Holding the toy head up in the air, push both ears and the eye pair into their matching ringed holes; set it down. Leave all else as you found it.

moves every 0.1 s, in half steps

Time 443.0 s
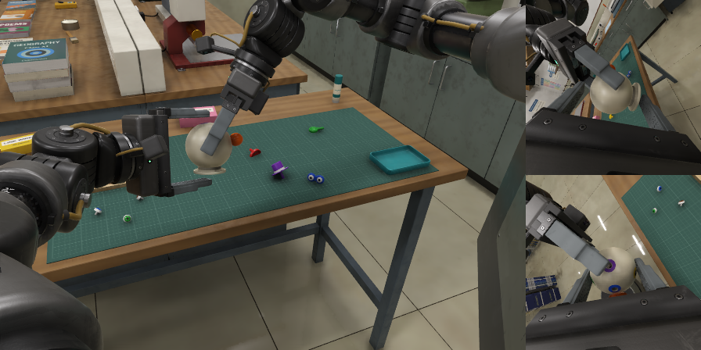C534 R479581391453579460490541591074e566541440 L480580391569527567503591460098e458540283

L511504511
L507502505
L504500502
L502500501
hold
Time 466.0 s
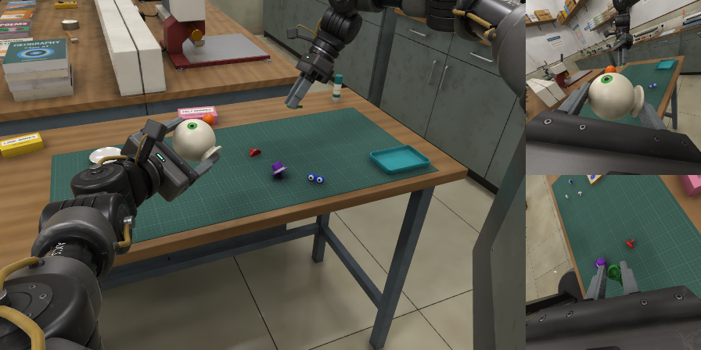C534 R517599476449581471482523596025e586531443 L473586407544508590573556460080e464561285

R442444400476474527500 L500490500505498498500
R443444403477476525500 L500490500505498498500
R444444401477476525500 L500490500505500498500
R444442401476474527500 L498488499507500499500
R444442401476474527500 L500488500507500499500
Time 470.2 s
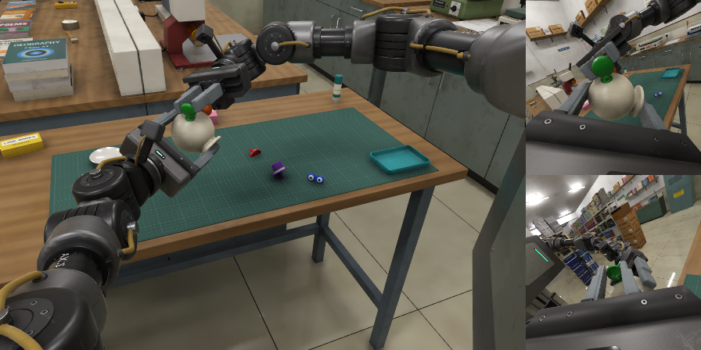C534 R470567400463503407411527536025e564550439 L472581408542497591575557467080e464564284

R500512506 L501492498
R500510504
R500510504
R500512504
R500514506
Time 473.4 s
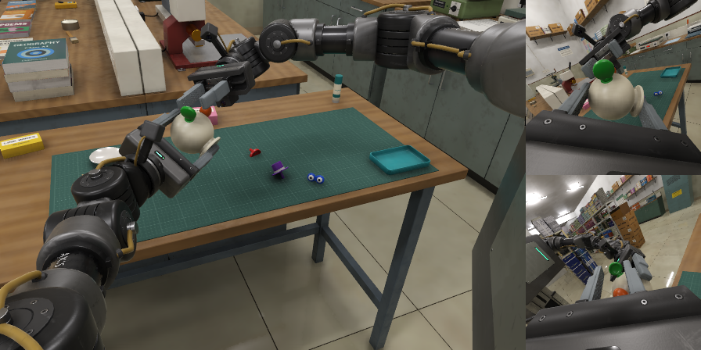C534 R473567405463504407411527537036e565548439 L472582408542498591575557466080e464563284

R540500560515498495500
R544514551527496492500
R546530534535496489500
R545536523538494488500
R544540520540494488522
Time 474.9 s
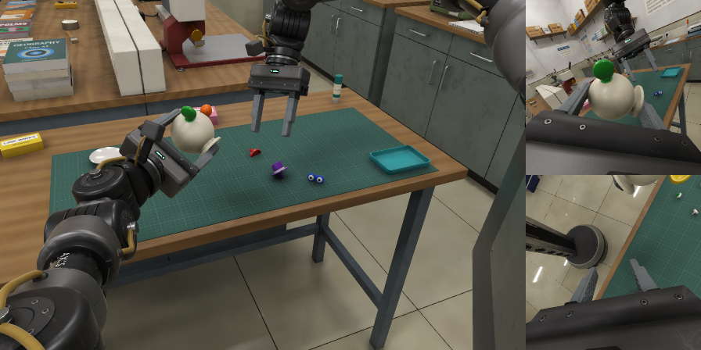C534 R506593427487586451412512545058e573516440 L472582408542498591575557466080e464563284

R544536525540494488500
R544536525540494486500
R543534527538494488500
R543534527538494488500
R543532527540496488500
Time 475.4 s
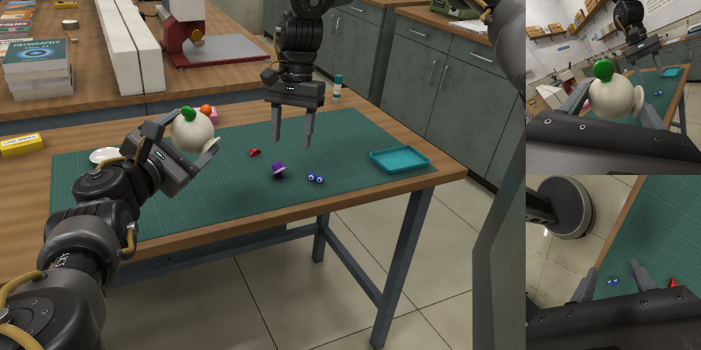C534 R517602434498598482410506544058e576515440 L472582408542498591575557466080e464564284

R543532527540496488500
R544532525540494488500
R543534527540494488500
R543540527538496488500
R539550527533496488500
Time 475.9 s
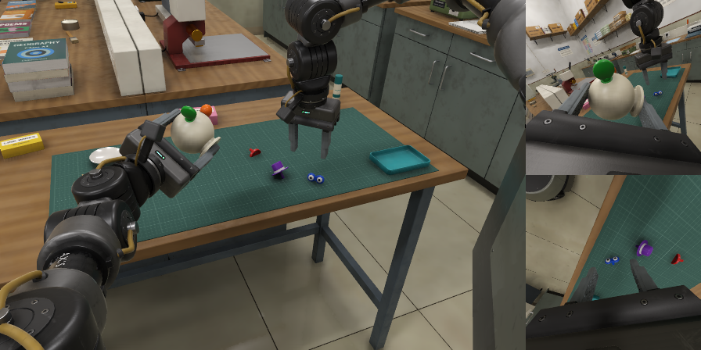C534 R527611440507599513409501542058e575516440 L472582408542498591575557466080e464563284

R529560523523496492500
R516564518512498496500e485540505 L500500500
R509554510
R506538507
R501520503e506516502
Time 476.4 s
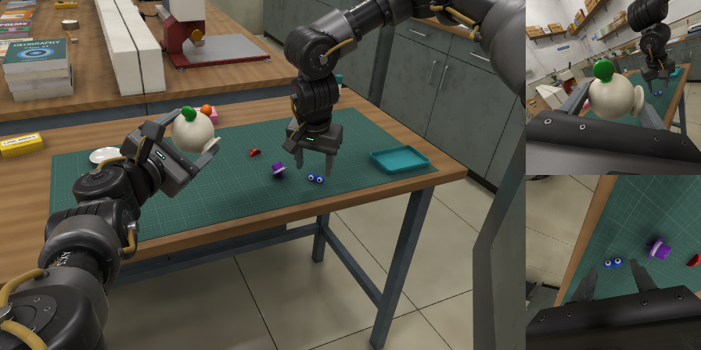C534 R531625445511597524409500541058e571523441 L472582408542498591575557466080e465563284

R500506500
hold
hold
hold
R504508502
R505518504e507522503
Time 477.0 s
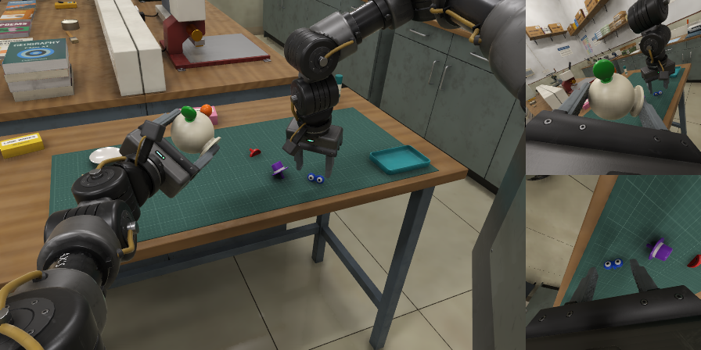C534 R531626445511597524409500541058e572525441 L472582408542498591575557466080e464564284

R508528508e507528503
R509532510e506526502
R505528509e504520502
R502522505e504520502
R502514501e506514500
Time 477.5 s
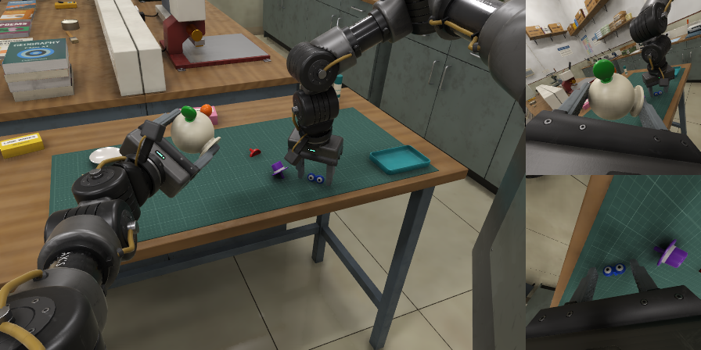C534 R533633447511597524409500541058e573531442 L472582408542498591575557466080e465563284

R502508501e508514501
Re504506500
hold
R498500499
R498500499500500500460
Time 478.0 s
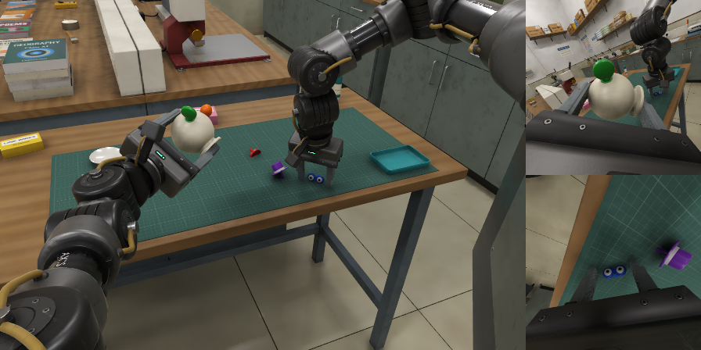C534 R533634447511597524409500541058e574533442 L472582408542498591575557466080e465563284

R500500500500500500460
R500500500500500500460
R501498498500500500460
R501498498500500500490
R500500500502500501490
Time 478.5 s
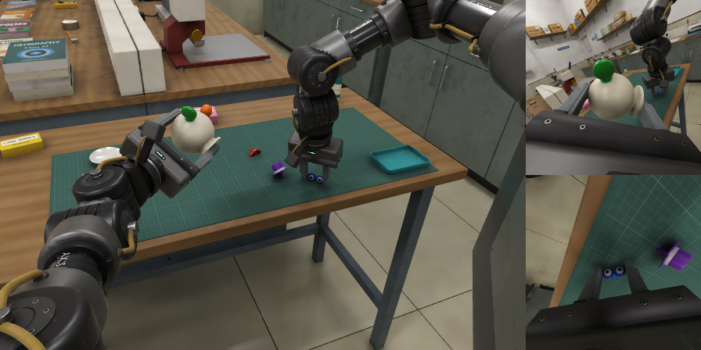C534 R533634447511597524409500541040e574533442 L472582408542498591575557466080e465563284

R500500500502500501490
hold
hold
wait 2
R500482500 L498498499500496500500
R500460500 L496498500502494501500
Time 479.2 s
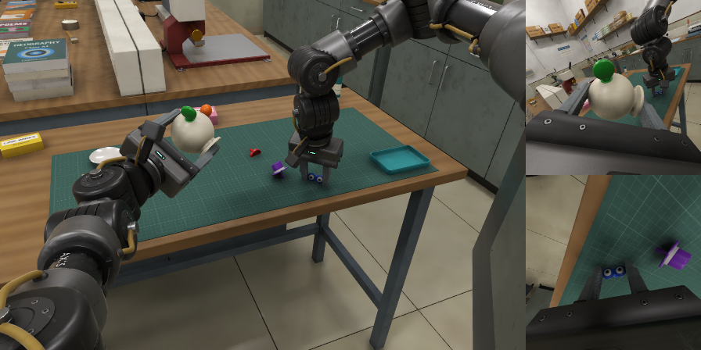C534 R533633447510596524409500541040e574532442 L472582408541498591576557467080e464563284

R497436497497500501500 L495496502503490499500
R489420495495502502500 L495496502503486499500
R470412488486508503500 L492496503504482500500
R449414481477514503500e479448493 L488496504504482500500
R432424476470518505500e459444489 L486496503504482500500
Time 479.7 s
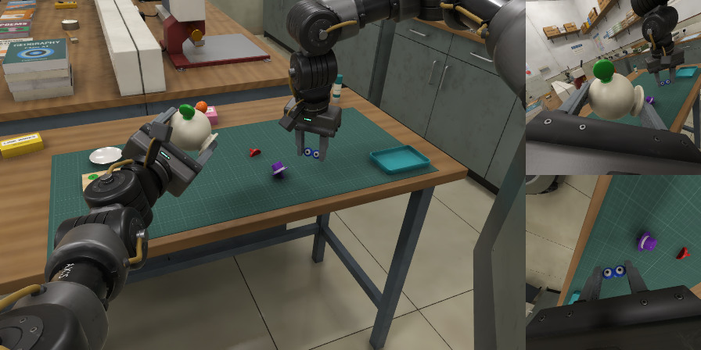C534 R527614445509599515411501545040e576523442 L470581409529495595579557478080e463565282

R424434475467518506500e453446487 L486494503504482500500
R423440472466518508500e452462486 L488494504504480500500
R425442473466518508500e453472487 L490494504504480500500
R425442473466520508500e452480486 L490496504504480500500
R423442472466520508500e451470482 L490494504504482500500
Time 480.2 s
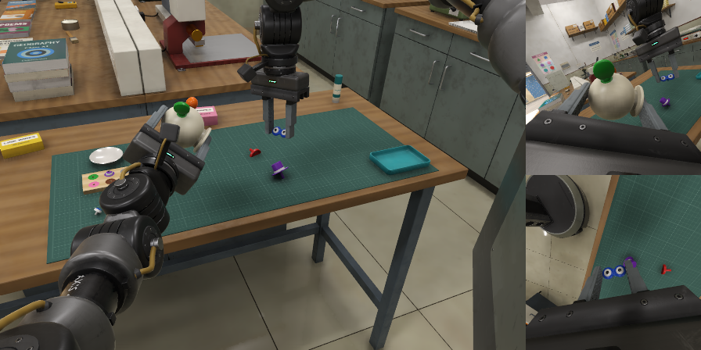C534 R508598438503599484419512557040e564514438 L467579410513492599581558494080e464568280

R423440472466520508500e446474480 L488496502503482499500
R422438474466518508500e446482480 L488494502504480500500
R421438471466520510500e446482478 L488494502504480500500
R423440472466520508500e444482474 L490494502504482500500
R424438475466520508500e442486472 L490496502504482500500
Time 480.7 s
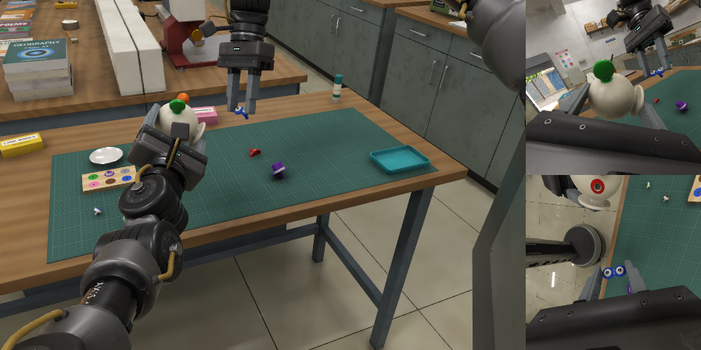C534 R488582431492590456429525565040e550508432 L464578411496489599581557509080e465571281

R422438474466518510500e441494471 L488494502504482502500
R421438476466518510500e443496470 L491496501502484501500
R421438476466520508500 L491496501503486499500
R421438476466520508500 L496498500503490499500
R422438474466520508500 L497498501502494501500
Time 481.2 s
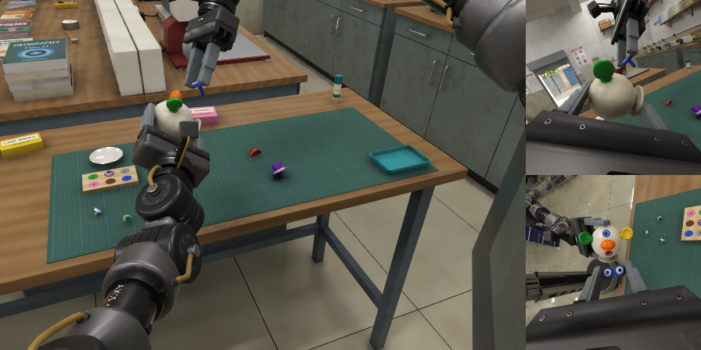C534 R470568426478574437437539567040e535507425 L462578411484487598580557521080e468574282

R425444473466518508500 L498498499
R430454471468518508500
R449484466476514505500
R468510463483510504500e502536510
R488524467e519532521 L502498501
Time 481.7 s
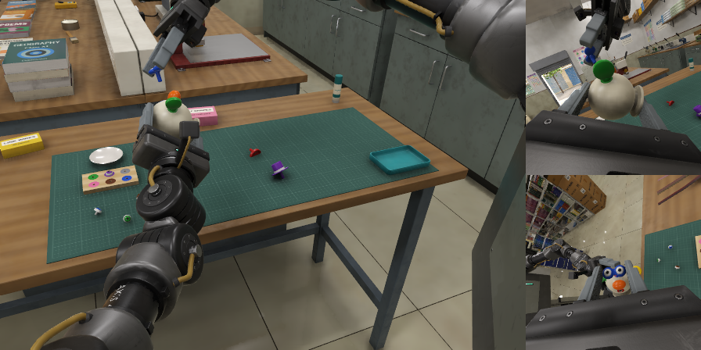C534 R454558418465555424444552564040e528514422 L461578411482486597579557522080e468574282

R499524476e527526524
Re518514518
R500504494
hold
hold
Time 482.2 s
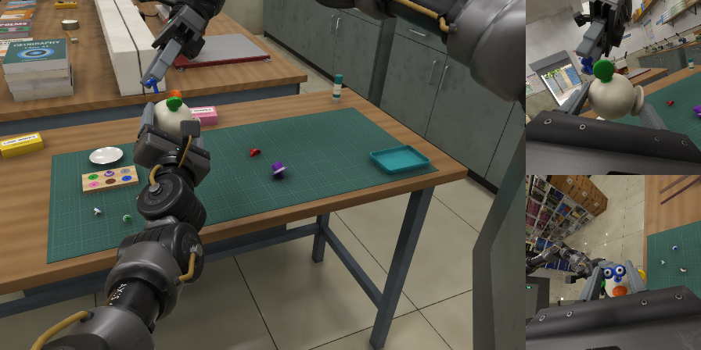C534 R453562414464553424444553564040e531517425 L462577411483486597579557522080e468574282

hold
R503504499502496496500
R501506498506494492500
R499504497507492488500
R499502497508492486500
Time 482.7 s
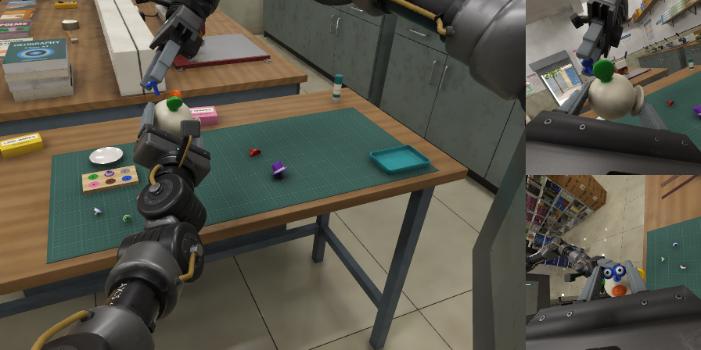C534 R453563414469557424444554563040e527515421 L462578411483486597579557522080e468574282

R501502498507492488500
R503504499506494492500
hold
R502500501501498498500
hold
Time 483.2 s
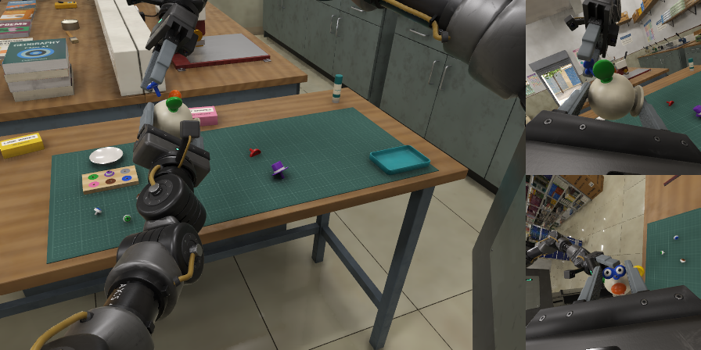C534 R453563414477562425445555563040e523512417 L462578411483486597579557522080e468574282

hold
hold
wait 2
R501502498
R503504497
R504506495
